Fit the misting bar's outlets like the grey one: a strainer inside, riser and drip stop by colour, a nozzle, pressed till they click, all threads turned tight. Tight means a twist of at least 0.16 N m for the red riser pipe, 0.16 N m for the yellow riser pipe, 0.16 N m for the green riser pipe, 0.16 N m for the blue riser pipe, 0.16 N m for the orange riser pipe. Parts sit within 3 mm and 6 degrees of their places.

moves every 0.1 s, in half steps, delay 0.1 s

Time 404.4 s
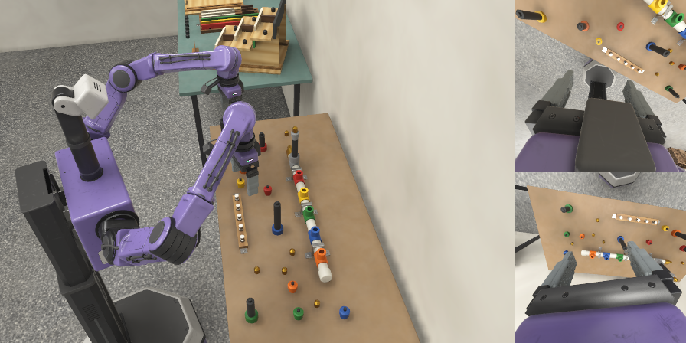C544 R483730478500600500456500590094e443714414 L468744572500600500544500410094e385703574

hold
R500494500 L500494500
R500480500e500482500 L500480500e500482500
R500462500e500462500 L500462500e500464500
R500444500e498446501 L500444500e500448500
R498436501e497438503 L498436501e501444498
R498436501e497440503 L498438501e501444498
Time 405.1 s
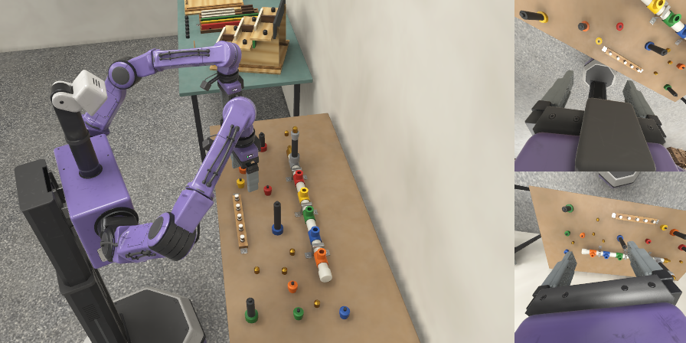C544 R483725478500600500456500590094e443709414 L468739572500600500544500410094e385699574

R498448501e501448498 L500448500e498444501
R500468500e505464495 L500468500e499456502
hold
hold
hold
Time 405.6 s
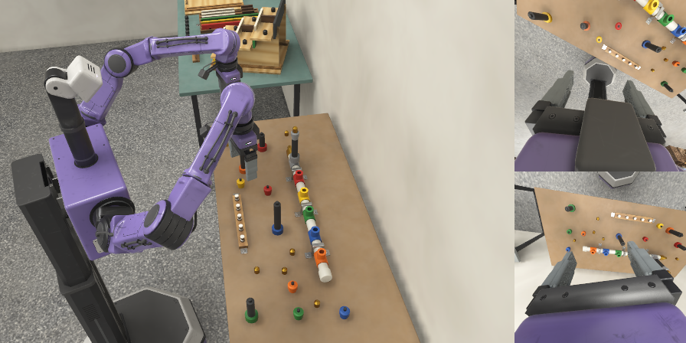C544 R483716478500600500456500590094e443700414 L468730572500600500544500410094e385689574

hold
hold
hold
B500500507
B500500521
L499500502 B500500539
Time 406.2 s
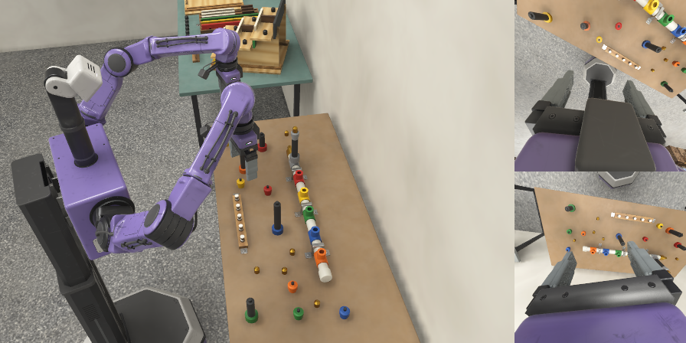C544 R483716478500600500456500590094e444700415 L468730573500600500544500410094e385689575

R500498506 L498500507 B500500554
R498498509 B500500565
B500500570
B500500570
L498498499 B500500564
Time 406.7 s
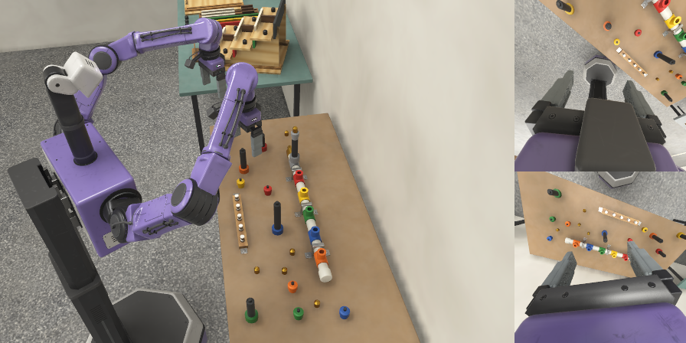C544 R484716504500600500439500580094e457700433 L451730594500600500561500420094e369688579

B500500554
B500500539
L501500498 B500500522
R501500496 B503500507
R502500493 L505500495 B512500500
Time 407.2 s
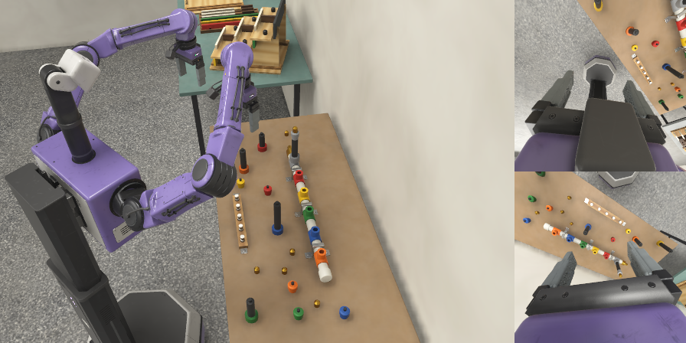C544 R480716526500600500427500568094e466699452 L431730609500600500573500432094e354688580

B525500499
B538500499
B550500500
B558500500
B564500501
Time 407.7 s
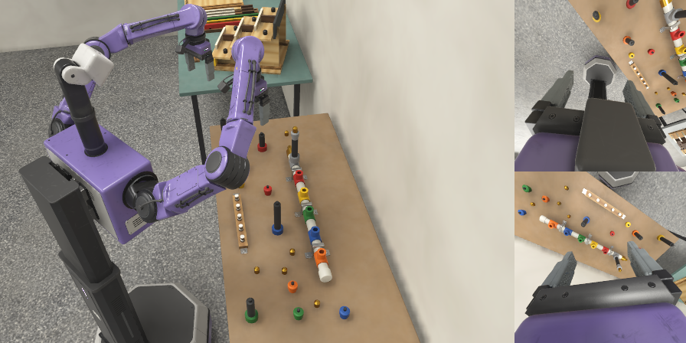C544 R489716535500600500427500568094e476700462 L441729618500600500573500432094e364688591

B565500501
B565500501
B560500501
B554500501
B544500500
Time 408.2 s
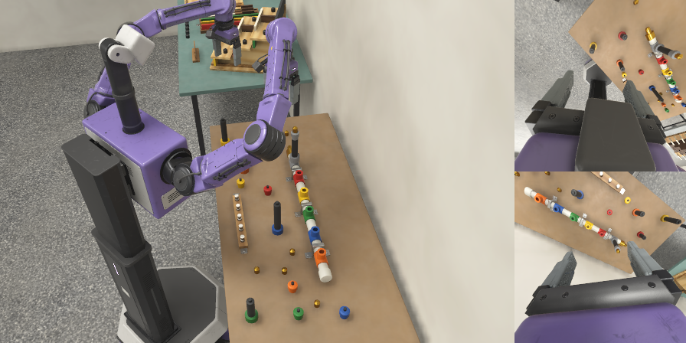C544 R513716560500600500426500568094e499700487 L464730643500600500574500432094e386688615

B533500500
B519500500
B507500499
B500500492
B499500481
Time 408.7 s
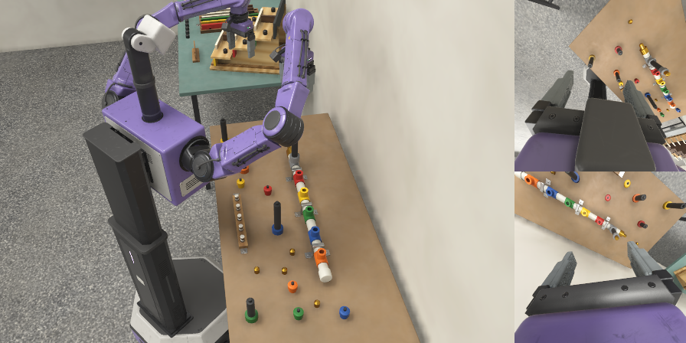C544 R523716572500600500426500568094e509700498 L475730655500600500574500432094e396689626

B500500468
R506502498 L506502498 B500500457
L508502500 B500500448
B500500440
R497498495 B500500432
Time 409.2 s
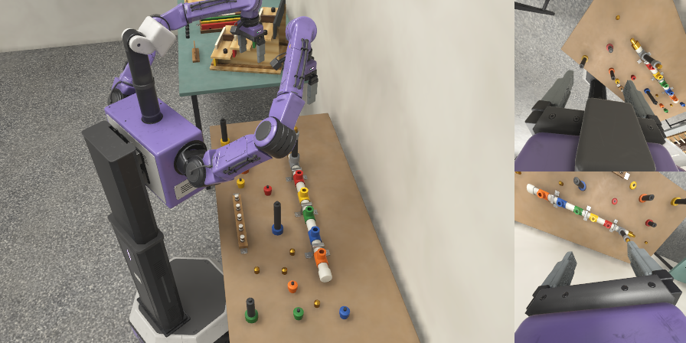C544 R525716556500600500435500576094e503700485 L487730644500600500565500424094e406689625

L499498496 B500500426
B500500421
B500500418
B500500417
R499500498 B500500418
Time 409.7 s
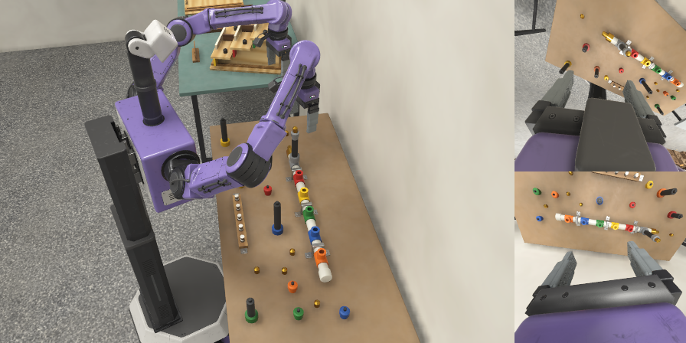C544 R525716521500600500458500591094e484700458 L512730616500600500542500409094e429689619

B500500420
B500500423
B500500429
B500500436
L499500502 B500500444
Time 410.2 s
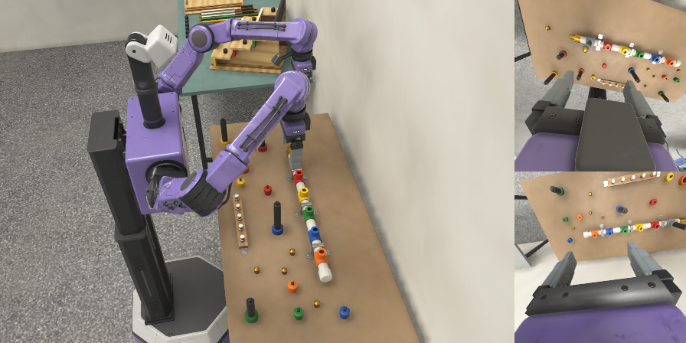C544 R514716485500600500485500599094e458700437 L528730580500600500515500401094e450689607

R499498504 B500500453
B500500464
B500500475
R501500504 L499500504 B500500486
R503500505 L500500506
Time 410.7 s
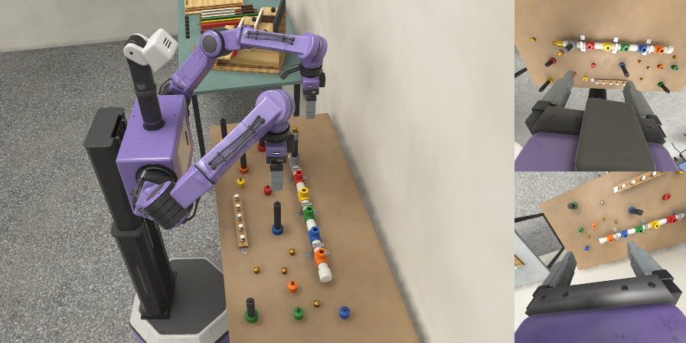C544 R504716468500600500500500600094e441700429 L533730559500600500500500400094e460689598

hold
hold
hold
hold
hold
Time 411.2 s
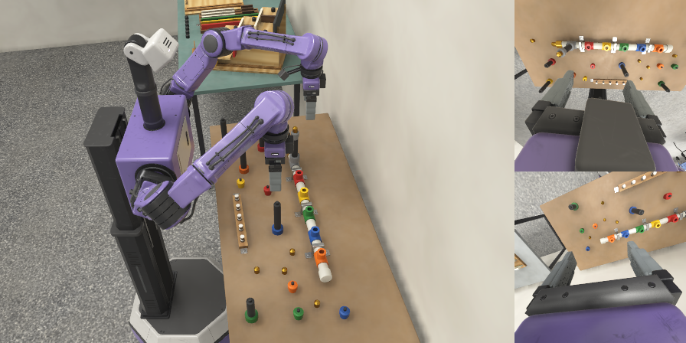C544 R504716468500600500501500600094e440700429 L533730559500600500499500400094e460688598

R494516508500488500500 L489512505
R489534520500472500500 L476528512500498500500
R480562534500450500500 L460548521
R472582544500428500500 L445564527500496500500
R465604555500406500500 L432578532500494500500
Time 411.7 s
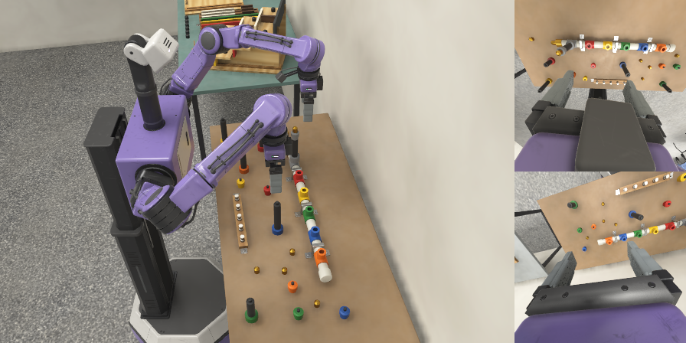C544 R503720470500600500489500599094e441702427 L530734560500600500499500400094e457686601

R462616560500388500500 L422590535500494500500
R459624565500374500500 L417598538500494500500e446478562
R458626567501366502500 L414602541500494500460
R458624567502360501500 L414602541501492502460
R458624567502356501460 L414602541501492502460e459492550
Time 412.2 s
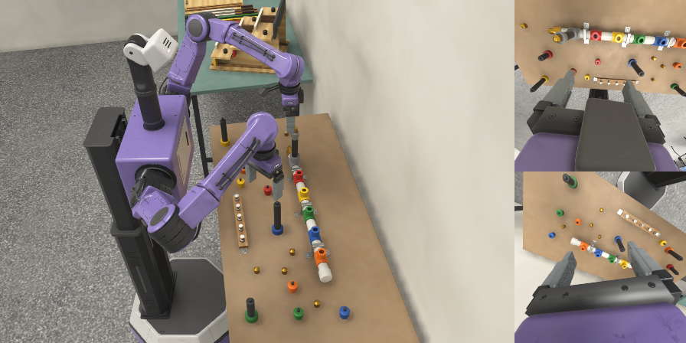C544 R495743482500600499423501564094e443712421 L515751567501600500504500400076e446681612

R459624565502354501460 L414602541501492502480e474506565
R459624565500352500460 L413602539500492500500e489522584
R459624565500352500473 L414602541500492500500e501536597
R460622566500352500500 L414602541498492501500e507546595
R460624566502354501500 L415600539498494501500e502538578
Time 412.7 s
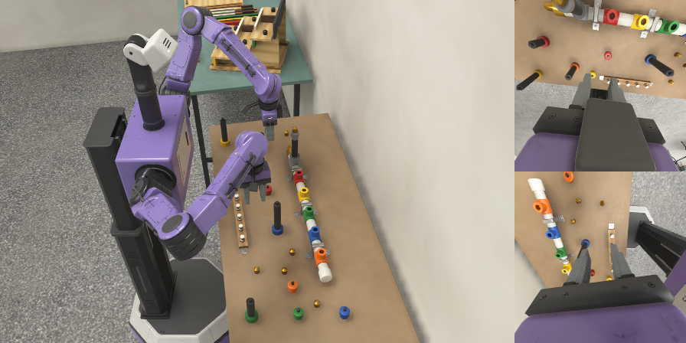C544 R487769495500600499405500467034e449718421 L498772576500600501509501400034e441682626

R459624565502356501500 L420598535498494501500e499526550
R459626563502360499500 L437590527501496502500e506516523
R457626563502364499500 L455580518
R459626565502372499500 L474562511501498502500
R463622564500384500500 L489544507
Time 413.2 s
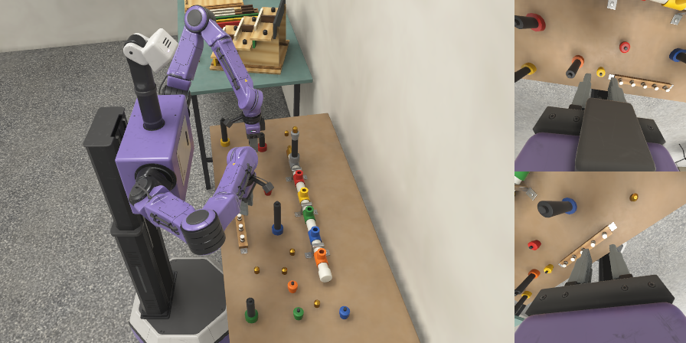C544 R479794508500600500477500403034e461722428 L484791582500600500513500401034e442688637

R468612552500406500500 L497526503
R477598537502428499500
R487576520502456499500
R496554507
R501530502
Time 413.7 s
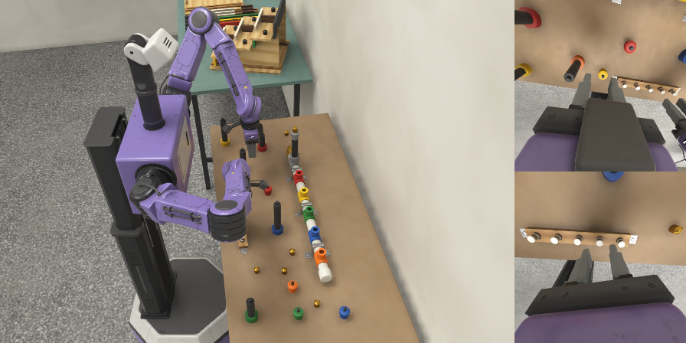C544 R472816518499600500540500408034e473728440 L482797583500600500514500401034e445688635

hold
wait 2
R500500500
hold
R500506500
R498518499
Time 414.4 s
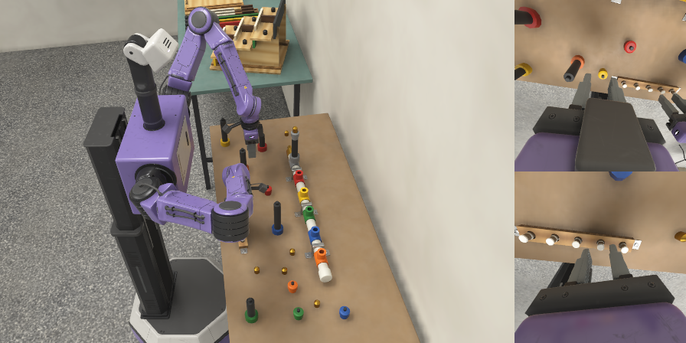C544 R472820518500600500543500410034e474730442 L482797583500600500514500401034e445688635

R498530499
R498538499
R498538499
R500532500
R500522500
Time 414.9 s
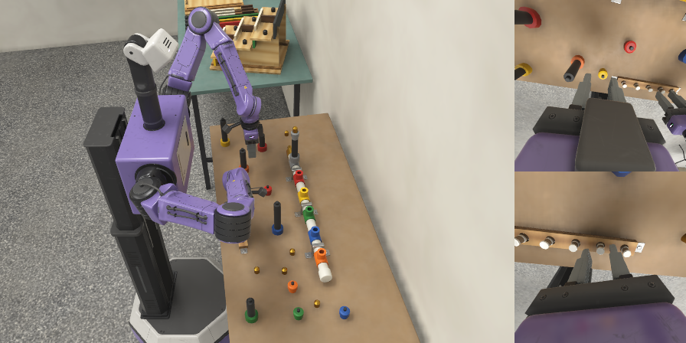C544 R472825518500600500543500410034e476733443 L482797583500600500514500401034e445688635

hold
hold
hold
R500500500500500500477
hold
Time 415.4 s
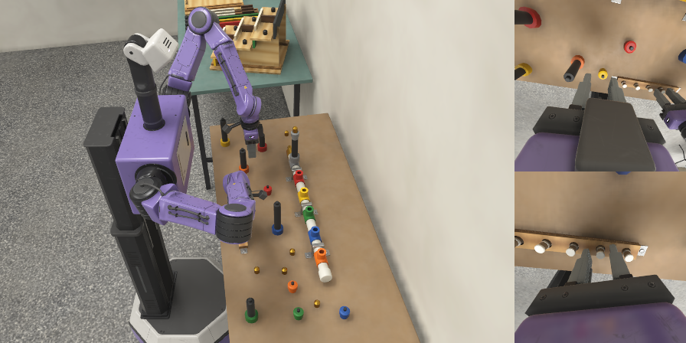C544 R472828518500600500543500409034e476735443 L482797583500600500514500401034e445688635

hold
hold
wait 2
R500484500
R502464499
R509438496500502500500
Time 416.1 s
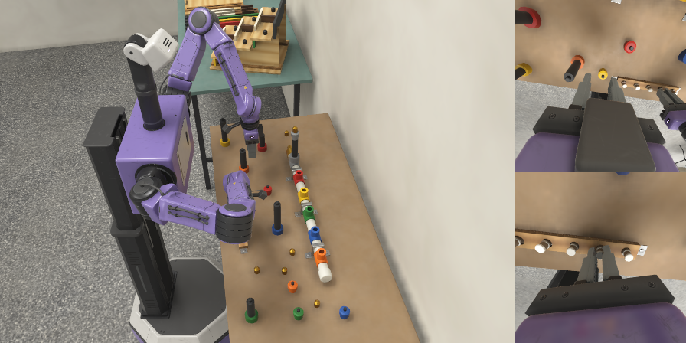C544 R472827518500600500543500410014e476734443 L482797583500600500514500401034e445688635

R522422488500504500500
R551422472500508500500
R583434453500510500500
R610450440500514500500
R623462433500516500500
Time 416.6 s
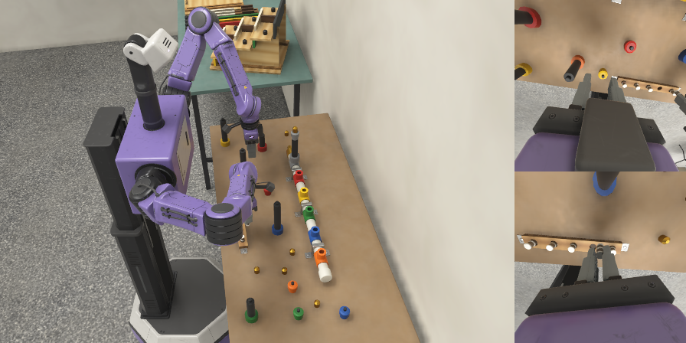C544 R481813513500600500539500408014e471727437 L482797583500600500514500401034e445688635

R628470429500516500500
R630472429500516500500
R630474429498516499500
R630474427498518499500
R630474429498518499500
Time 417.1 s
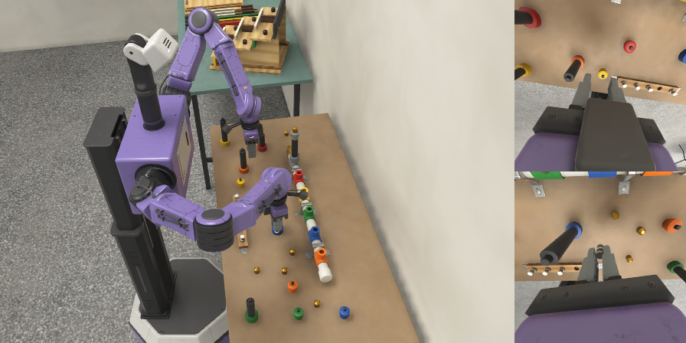C544 R507807499500600500528501404014e465726431 L482797583500600500514500401034e445688635

R630474429500516500500
R628476429499514498500
R621478433499514498500
R605490443499512498500
R581504456499510498500
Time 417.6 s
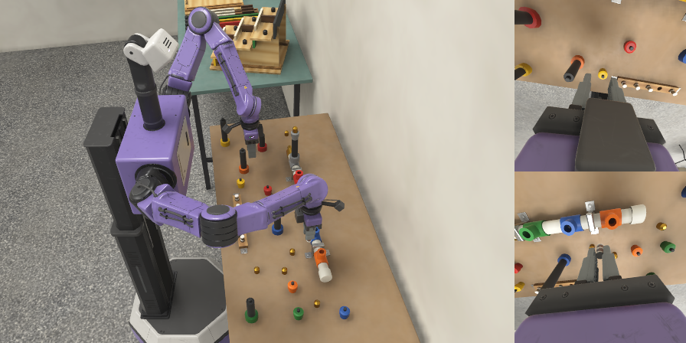C544 R532802485500600500517500402014e468726434 L482797583500600500514500401034e445688635

R551518472
R526526487
R509526496
R502520499
hold
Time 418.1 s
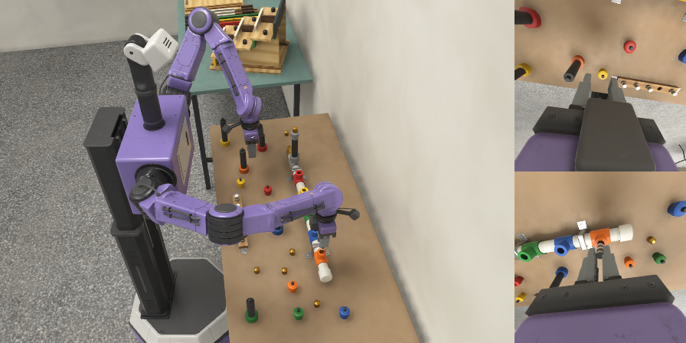C544 R541806480500600500514500401014e472729438 L482797583500600500514500401034e445688635

hold
hold
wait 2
R498504499
R498508499
R498512499
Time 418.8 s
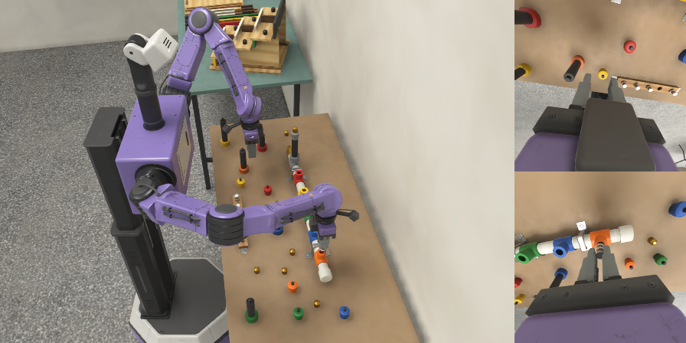C544 R541807480500600500514500401014e472729438 L482797583500600500514500401034e445688635

R498514499
R498514501
R498516501
R500516500
R500516500
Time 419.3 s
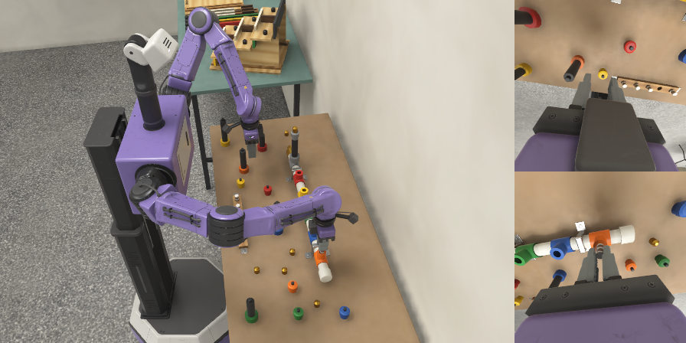C544 R541810480500600500514500401014e472730438 L482797583500600500514500401034e445688635

R500514500
R500514500
R500514500
R500514500
R500516500
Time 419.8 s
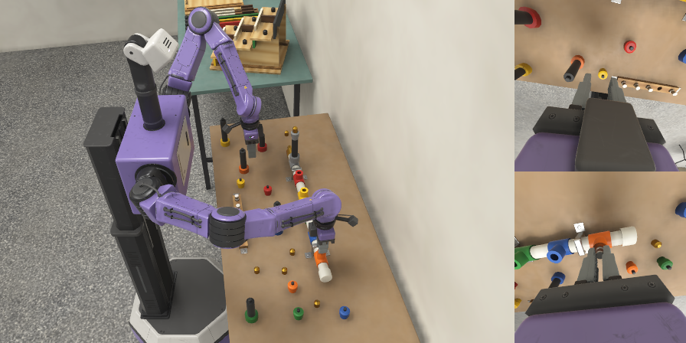C544 R541813480500600500514500401014e473732438 L482797583500600500514500401034e445688635

R500514500
R500510500
hold
hold
R500502500500500500520 L495506487
L490512470
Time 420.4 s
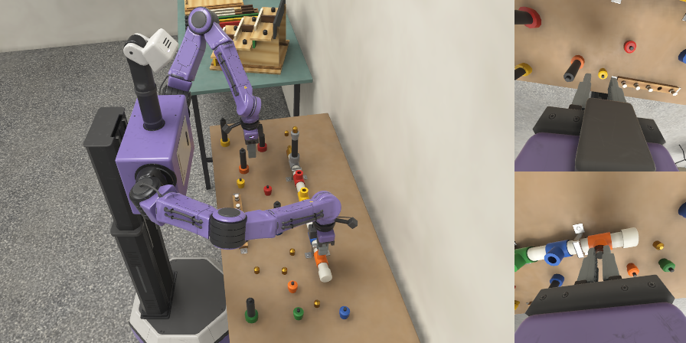C544 R541815480500600500514500401014e473733438 L482797583500600500514500401034e445688635

L482522447
R498498499 L477528428e544492431
R487486499 L470536411e551494410
R473472499 L465540398e552498391
R441466497 L460544388e550502375
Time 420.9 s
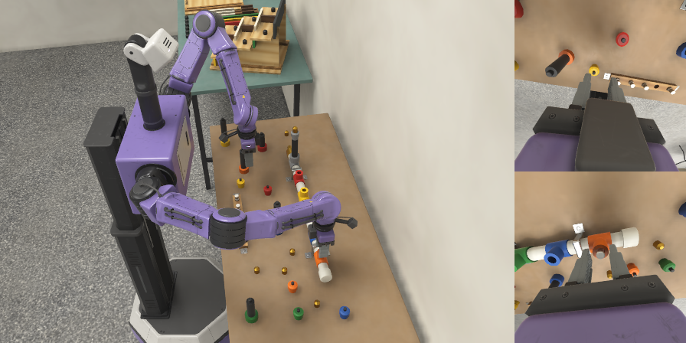C544 R540815480500600500514500401034e473733438 L479802573500600500514501401034e451687624

R412468494 L457546385e542508369
R383474494 L457546385e534514371
R364480494 L461546392e526520377
R352486496 L469550415e521524393
R348488495 L478552442e516526413
